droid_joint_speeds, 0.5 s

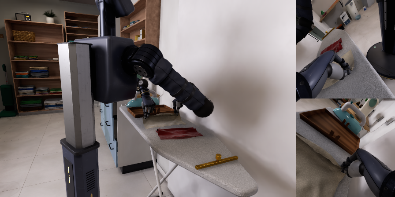R joints 46 29 -52 89 66 -65 -24, 555 -73 923, 0 0 -100, 42 91 0, 0, tips 16 39 125, 23 49 125, 8 50 126, -10 43 56, -22 42 51. L joints 63 37 -89 113 91 -57 -47, 347 24 924, 0 0 -100, 42 91 0, 0, tips 17 -37 125, 22 -51 126, 8 -48 125, -10 -43 56, -22 -42 51. Torso joints 779. Base. Camera -437 -691 1289, 73 65 -23, 67 -74 3

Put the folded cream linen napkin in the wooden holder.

[0.12, 0.04, 0.07, 0.16, 0.07, -0.15, 0.13, 1.00, 0.000, 0.000, 0.000, 0.000, 0.000, 0.000, 0.000, 0.000, 0.000, 0.000, 0.000, 0.000, 0.000, 0.000, 0.000, 0.23, 0.02, 0.07, 0.15, 0.12, -0.15, 0.20, 1.00, 0.000, 0.000, 0.000, 0.000, 0.000, 0.000, 0.000, 0.000, 0.000, 0.000, 0.000, 0.000, 0.000, 0.000, 0.000, 0.000, 0.000, 0.000, 0.000]
